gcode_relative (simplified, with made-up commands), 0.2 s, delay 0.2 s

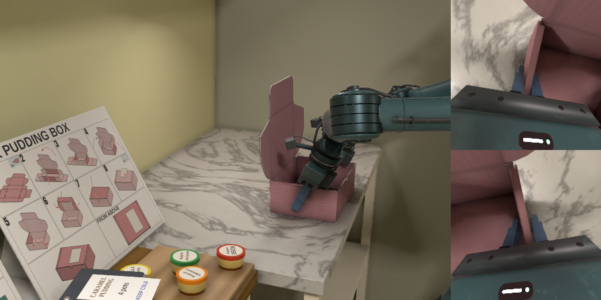R 470 -123 26, 41 -17 -90, -3 -98 17, 25. L 478 100 32, 40 -1 -91, -3 -100 0, 9. Base. Camera 189 1359 549, 34 -90 -29, -93 -36 1

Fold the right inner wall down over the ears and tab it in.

T1 G91 G1 X0.1 Y0.1 Z0.0 A-0.2 B0.2 C-0.3 S19.2
T2 G91 G1 X0.0 Y0.0 Z0.0 A0.0 B0.0 C0.0 S6.4
